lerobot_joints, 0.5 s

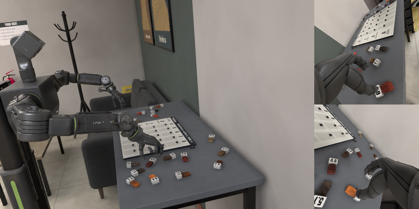R joints 108 70 -123 102 73 -40 32, 546 -349 88, -1 0 -100, 99 16 0, 52, tips 13 7 105, 20 72 106, 5 72 105, -8 34 55, -18 33 50. L joints 116 92 -129 96 117 -50 -52, 435 452 68, -1 -1 -100, -74 68 0, 52, tips 13 -7 105, 20 -72 106, 5 -71 105, -8 -34 55, -18 -33 50. Torso joints 738. Base. Camera 472 -1252 602, 13 94 -31, 98 -17 -11
{"right_j1.pos": 107.7, "right_j2.pos": 70.4, "right_j3.pos": -122.9, "right_j4.pos": 102.3, "right_j5.pos": 73.2, "right_j6.pos": -39.6, "right_j7.pos": 32.0, "right_grip.pos": 64, "right_thumb_x.pos": 12.6, "right_thumb_y.pos": 7.4, "right_thumb_z.pos": 104.6, "right_index_x.pos": 19.7, "right_index_y.pos": 71.6, "right_index_z.pos": 105.5, "right_middle_x.pos": 5.2, "right_middle_y.pos": 71.6, "right_middle_z.pos": 105.3, "right_ring_x.pos": -8.2, "right_ring_y.pos": 33.7, "right_ring_z.pos": 55.5, "right_little_x.pos": -18.2, "right_little_y.pos": 33.1, "right_little_z.pos": 49.8, "left_j1.pos": 115.6, "left_j2.pos": 92.3, "left_j3.pos": -129.1, "left_j4.pos": 95.6, "left_j5.pos": 117.3, "left_j6.pos": -50.4, "left_j7.pos": -52.3, "left_grip.pos": 64, "left_thumb_x.pos": 12.7, "left_thumb_y.pos": -7.4, "left_thumb_z.pos": 104.6, "left_index_x.pos": 19.7, "left_index_y.pos": -71.7, "left_index_z.pos": 105.5, "left_middle_x.pos": 5.3, "left_middle_y.pos": -71.5, "left_middle_z.pos": 105.3, "left_ring_x.pos": -8.2, "left_ring_y.pos": -33.7, "left_ring_z.pos": 55.4, "left_little_x.pos": -18.2, "left_little_y.pos": -33.0, "left_little_z.pos": 50.0, "t1.pos": 737.9, "forward.pos": 0.0, "left.pos": 0.0, "turn_left.pos": 0.0}

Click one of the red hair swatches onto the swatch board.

{"right_j1.pos": 101.9, "right_j2.pos": 72.5, "right_j3.pos": -122.7, "right_j4.pos": 95.3, "right_j5.pos": 80.1, "right_j6.pos": -32.2, "right_j7.pos": 18.5, "right_grip.pos": 64, "right_thumb_x.pos": 12.8, "right_thumb_y.pos": 7.3, "right_thumb_z.pos": 104.6, "right_index_x.pos": 19.7, "right_index_y.pos": 71.0, "right_index_z.pos": 105.5, "right_middle_x.pos": 5.2, "right_middle_y.pos": 71.5, "right_middle_z.pos": 105.3, "right_ring_x.pos": -8.0, "right_ring_y.pos": 33.8, "right_ring_z.pos": 55.6, "right_little_x.pos": -18.1, "right_little_y.pos": 33.2, "right_little_z.pos": 49.8, "left_j1.pos": 109.3, "left_j2.pos": 85.7, "left_j3.pos": -133.0, "left_j4.pos": 82.9, "left_j5.pos": 134.4, "left_j6.pos": -50.9, "left_j7.pos": -76.8, "left_grip.pos": 64, "left_thumb_x.pos": 12.8, "left_thumb_y.pos": -7.3, "left_thumb_z.pos": 104.6, "left_index_x.pos": 19.7, "left_index_y.pos": -71.0, "left_index_z.pos": 105.5, "left_middle_x.pos": 5.2, "left_middle_y.pos": -71.4, "left_middle_z.pos": 105.3, "left_ring_x.pos": -8.2, "left_ring_y.pos": -33.8, "left_ring_z.pos": 55.7, "left_little_x.pos": -17.6, "left_little_y.pos": -33.0, "left_little_z.pos": 50.2, "t1.pos": 736.1, "forward.pos": 0.0, "left.pos": 0.0, "turn_left.pos": 0.0}
